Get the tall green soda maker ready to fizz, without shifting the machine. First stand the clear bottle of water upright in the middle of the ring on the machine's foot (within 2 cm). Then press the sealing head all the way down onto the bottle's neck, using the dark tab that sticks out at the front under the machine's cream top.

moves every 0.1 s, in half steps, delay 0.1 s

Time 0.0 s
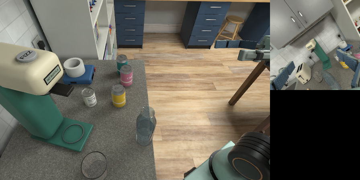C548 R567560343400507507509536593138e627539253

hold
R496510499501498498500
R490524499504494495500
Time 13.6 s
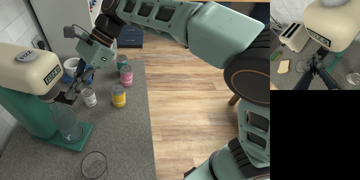C548 R454592328447573457438500578000e548533291

R502546501
R500540500
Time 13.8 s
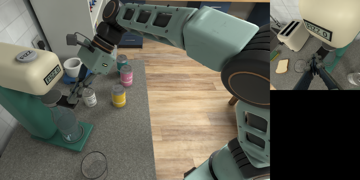C548 R454597328447573457437501578000e547534291

R500534500
R500530500
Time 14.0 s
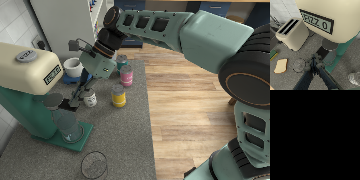C548 R454601328447574457437501578000e547534291

R500524500
R500520500
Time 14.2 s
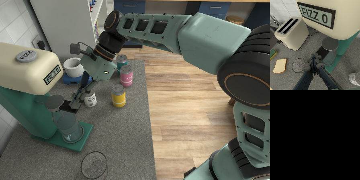C548 R454603328447573457437500578000e546535291

hold
R500520500502500494500
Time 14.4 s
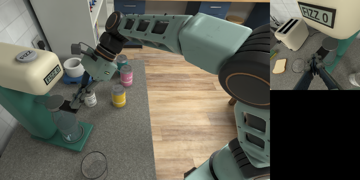C548 R454603328446573457437500578000e546535291

hold
hold
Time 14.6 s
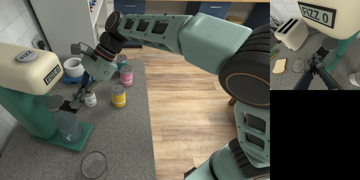C548 R454603328446573457437500578000e546535291

R500508500
R499494502
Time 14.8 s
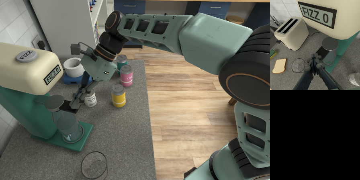C548 R454603328447573457437500578000e546535291

R504472506
R515448512500500500540
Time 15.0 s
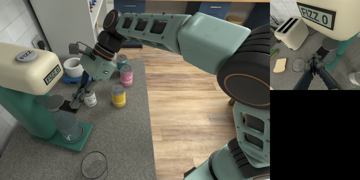C548 R454602328448574458437501578000e546535291

R539450528499500502540e519490507
R556468545500500500540
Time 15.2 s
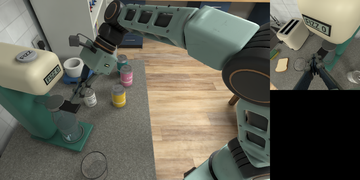C548 R457596330448574458437500578001e548534292

R560482548500500500540
R551486543500500500540
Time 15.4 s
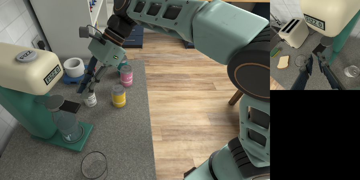C548 R463593335448574458438500578025e550533293

R536492530500500500540
R523496519500500500534
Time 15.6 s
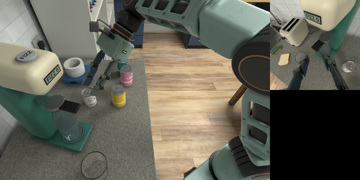C548 R469592339447574458438500578053e552532295

R512498508
hold
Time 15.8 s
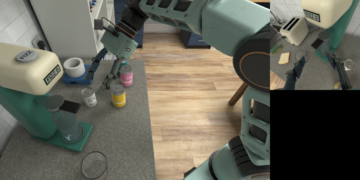C548 R471592341447574458438500578079e553531296

hold
hold
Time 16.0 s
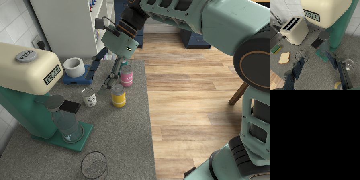C548 R471591341447574458438500578080e553531296

R500500500
hold
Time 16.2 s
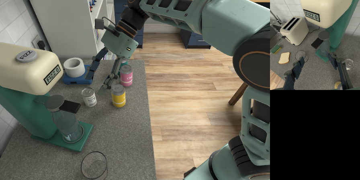C548 R471592341448574458438500578080e553531296

hold
hold
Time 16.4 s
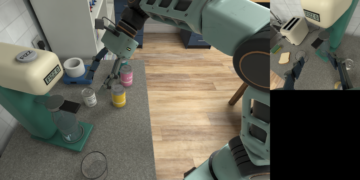C548 R471591341448574458438500578080e553531296

hold
hold
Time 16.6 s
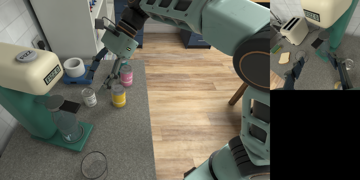C548 R471591341448574458438500578080e553531296

hold
hold
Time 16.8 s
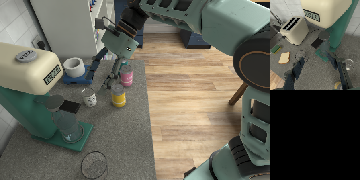C548 R471591341448574458438500578080e553531296

done
